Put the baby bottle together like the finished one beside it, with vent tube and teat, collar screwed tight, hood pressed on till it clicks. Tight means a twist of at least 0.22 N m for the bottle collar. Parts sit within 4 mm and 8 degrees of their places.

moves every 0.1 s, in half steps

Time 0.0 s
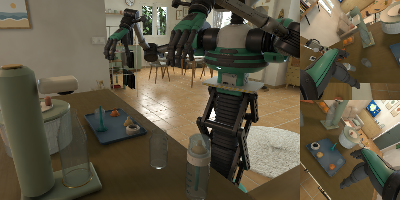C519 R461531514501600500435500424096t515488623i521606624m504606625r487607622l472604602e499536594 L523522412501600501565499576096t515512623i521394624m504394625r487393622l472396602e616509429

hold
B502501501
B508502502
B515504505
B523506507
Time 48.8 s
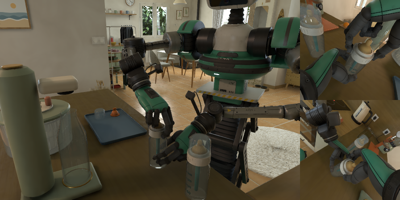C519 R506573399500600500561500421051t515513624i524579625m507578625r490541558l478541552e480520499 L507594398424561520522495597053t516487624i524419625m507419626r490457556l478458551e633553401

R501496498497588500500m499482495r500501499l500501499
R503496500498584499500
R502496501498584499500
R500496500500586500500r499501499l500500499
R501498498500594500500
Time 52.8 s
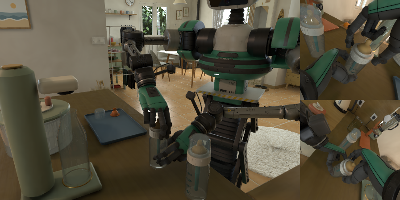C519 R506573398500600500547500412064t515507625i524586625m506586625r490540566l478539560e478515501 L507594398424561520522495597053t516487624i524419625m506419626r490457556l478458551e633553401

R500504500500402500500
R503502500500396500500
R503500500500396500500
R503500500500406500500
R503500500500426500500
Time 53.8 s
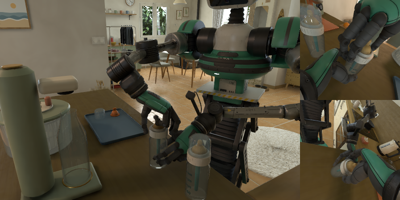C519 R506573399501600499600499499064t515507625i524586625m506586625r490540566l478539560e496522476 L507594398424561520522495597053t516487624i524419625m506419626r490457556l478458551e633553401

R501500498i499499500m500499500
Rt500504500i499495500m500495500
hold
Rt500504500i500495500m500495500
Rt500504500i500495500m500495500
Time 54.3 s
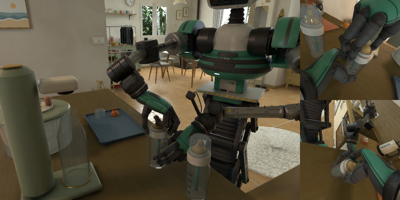C519 R507573398501600499600499500056t515510625i523581625m506581625r490540566l478539560e496522476 L507594398424561520522495597053t516487624i524419625m506419626r490457556l478458551e633553401

Rt500499500i500495500m500495500 Lt502464490m500517495
Rt500508499m500497499l501500499
Rt501522497i499491499m500492498r500501498l501501498
Rt502535493i499486498m500486496r500500497l501500497
R500498500500522500500t502535492i499484497m500484496r500500497l501500497
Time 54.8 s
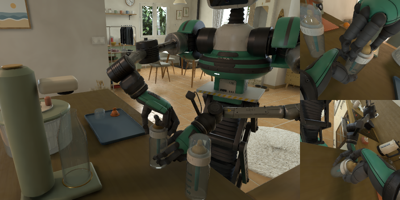C519 R507573398501600499600499499051t515513624i524579626m506579625r490540564l479539558e496522476 L507594398424561520522495597053t516487624i524419625m507419625r490457556l478458551e633553401

R498498499500552500500t502536491i498481496m500481495r500500497e449502556
R497500500500578500500t503535491r500500497l500500498
R496498502500592500500r500500497l500500498
R496498502498600499500m500482495r500500497l500500498e445482589 Lt501465491
R499498502497602500500
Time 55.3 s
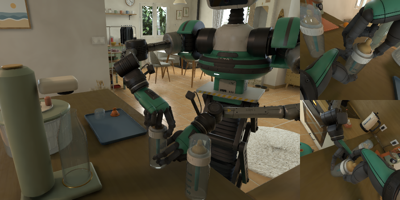C519 R506574398500600500577500436051t515513624i524579625m506579625r490540559l479539554e482521495 L507594398424561520522495597053t516487624i524419625m507419625r490457556l478458551e633553401

R500498500498596499500t504536491r500501498l500501498
R503498500498586499500
R503498500498582499500
R502498501500580500500r500501499l500501499
R500496500500580500500
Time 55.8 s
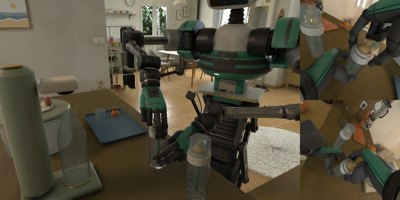C519 R506574399500600500508500400051t515513625i524579625m506579625r490541557l479540552e478512503 L507594398424561520522495597053t515487624i524419625m507419625r490457556l478458551e633553401

R500496500498580499500
R500496500498578499500r499501499l500501499
R501498498500568500500
R501498498500554500500
R500498500500544500500
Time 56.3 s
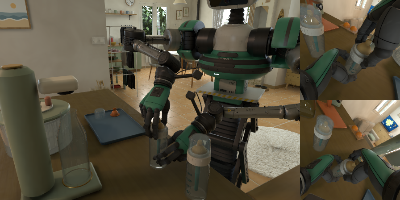C519 R506574399500600499448499415051t515513625i524579625m506579625r490542556l478542551e480512497 L507594398424561520522495597053t515487624i524419625m507419625r490457556l478458551e633553401

R500496500500540500500
R502496501500540500500e516492472
R502498501500542500500
R502498501500542500500
R502500501503540500500
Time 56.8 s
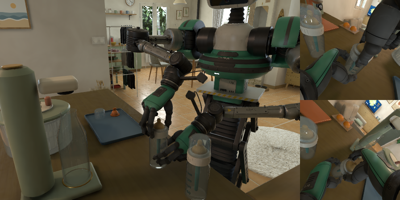C519 R506574399499600499420499440051t515513624i524579625m506579625r490542556l478542551e485511489 L507594398424561520522495597053t515487624i524419625m507419625r490457556l478458551e633553401

R500498500502540501500
R500498500500542500500
R502498501500542500500
R502498501500540500500t506536491r500501500e524502468
R502498501500540500500 L500500500500498500500
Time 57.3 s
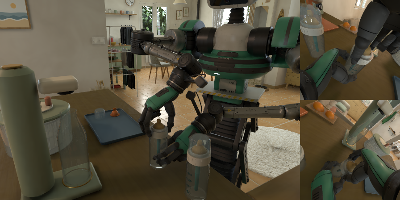C519 R506574399499600500404499473050t513513624i524578625m506579625r490542556l478542551e490513481 L507594398424561521522495597053t514487624i524419625m507419625r490457556l478458551e633553401

R502498501501542498500
R502498501501542498500 L500500500t504465491m499518496
R500498500500542500500t508536491
R500498500500534500500
R502498501500524500500
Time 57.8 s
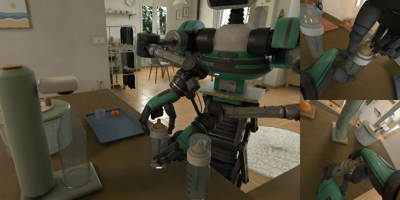C519 R506574399499600500400499507050t512513624i525578625m507579625r490543556l478542551e497515475 L507594398424561521522495597053t514487624i524419625m507419625r490457556l478458551e633553401

R502498501500516500500t511536491 Lt506465491
R500500500500496500500 L500500500500500500500
hold
hold
hold
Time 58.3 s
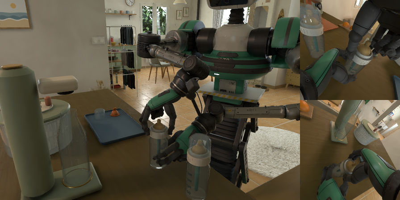C519 R506574399499600500400499508051t515513625i525578625m506579625r490543556l478542551e497516474 L507594398424561521523495597053t515487624i524419625m507419625r490457556l478458551e633553401

hold
Rt506524496i498488498m499488497
Rt501506500i499497500m500497500 Lt507465491
Rt500499500i500501500m500501500
Rt501499500i500501500m500501500
Rt501499500i500502500m500502500
R500498500t501498500i500502500m500502500
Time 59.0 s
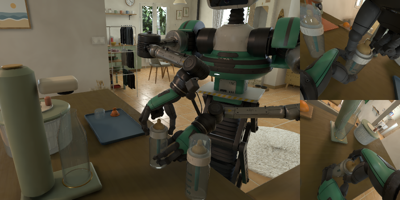C519 R506574399499600500400499509056t514510625i525581625m506581625r490543556l478542551e497516474 L507595398424561521523495597053t517487624i524419625m507420625r490457556l478458551e633553401

R499490502t501493500i499506500m500506500r500499502l500499501
R499476502t501492500i499511500m500510500r500498504l501497503
R499454502t500495500i499507500m500507500r500499503l500499504 Lt501464491m499516496
R499436504500498500500m500503500r500499506l500499503e496458505
R489436519500492500500i500499500l500501504e480446523
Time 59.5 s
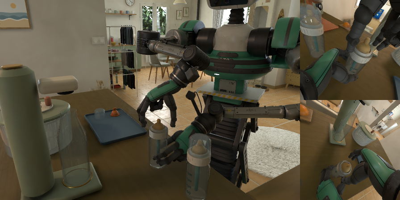C519 R506565399499600500400499508072t515503625i524590626m506590625r490541561l478540555e496511475 L507594398424561521522495597053t518487624i524419625m506420625r490457556l478458551e633553401

R472448539500486500500t500501500r500499505l501499504e458460549
R453468565501478498500r500500502l501499504e437484577
R438486581501470498500r500500502e427496601
R432498592500466500500e430498619 Lt500464491
R431504593500466500500e439500630
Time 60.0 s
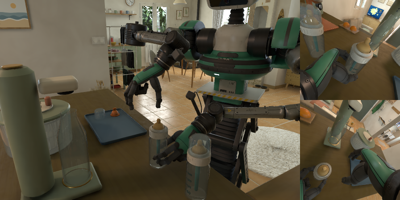C519 R493558416499600500401499486071t515503625i524590626m506590625r490540566l479539560e481506497 L507594398424561521522495597053t518487624i524419625m506420625r490457556l478458551e633553401

R432504592500466500500e454504637
R433508593503466500500e467510640
R432512592503466500500e481516645
R429512592500466500500e497518648
R431518593500466500500
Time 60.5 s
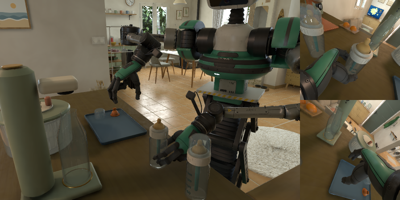C519 R475561440500600500410500456071t515503625i524590626m506590625r490540566l479539560e473509534 L507594398424561521522495597053t517487624i524419625m506420625r490457556l478458551e633553401

R432518595500466500500
R432522595502466501500
R431524593502466501500 Lt500464491
R431526593501466498500
R431528593501466498500
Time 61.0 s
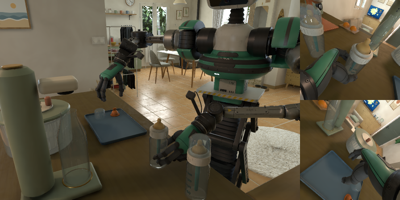C519 R457567465500600500428500430071t515503625i524590626m506590625r490540566l479539560e484515567 L507594399424561521522495597053t516487624i524419625m506420625r490457556l478458551e633553401

R431532593500466500500e554514570
R432536592502466501500e547518553
R434540586502466501500e533510539
R442546577500466500500e521506521
R455558562502466501500
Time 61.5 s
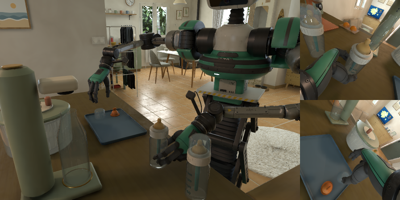C519 R440577488501600500453501412071t515503625i524590626m506590625r490540566l479539560e494517580 L507594399424561521522495597053t516487624i524419625m506420625r490457556l478458551e633553401

R468560544500470503500
R481550526502476501500
R490534512500484500500
R496516505
hold
